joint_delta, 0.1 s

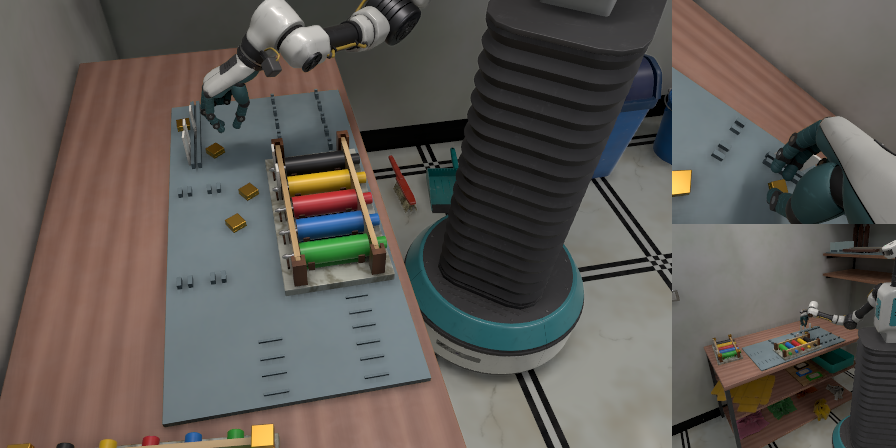R joints 26 28 80 -2 -78 45, 535 -507 945, 3 -3 -100, 63 -77 4, 15, tips 15 32 124, 24 62 125, 6 61 126, -10 40 66, -21 39 60. Torso joints 408. Base. Camera 1210 128 1621, -59 -34 -73, -50 87 -1

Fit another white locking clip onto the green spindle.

R491573457580543485500t500500501i500500500m500500500r500500500l500500500 B500500500
